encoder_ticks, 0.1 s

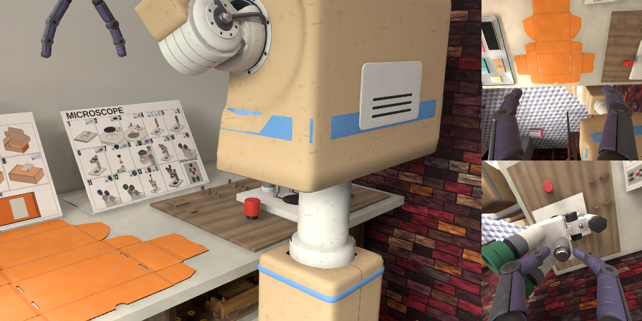R joints 149 38 -126 126 -69 37 -167, 310 -283 328, 1 -1 -100, 92 -40 1, 36, tips 0 -27 146, 0 26 147. L joints 159 24 -135 97 -79 57 -127, 350 291 438, 0 0 -100, 0 -100 0, 126, tips 0 75 146, 0 -74 147. Torso joints 531. Base. Camera -500 713 452, 70 -68 -24, -70 -72 1
3745,2484,613,3477,1267,2470,153,36,0,-27,146,0,26,147,3852,2326,513,3153,1145,2693,602,126,0,75,146,0,-74,147,531,0,0,2048

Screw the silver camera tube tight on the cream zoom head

3744,2484,612,3475,1267,2470,151,34,0,-24,146,0,24,147,3852,2326,513,3153,1145,2693,602,126,0,75,146,0,-74,147,531,0,0,2048
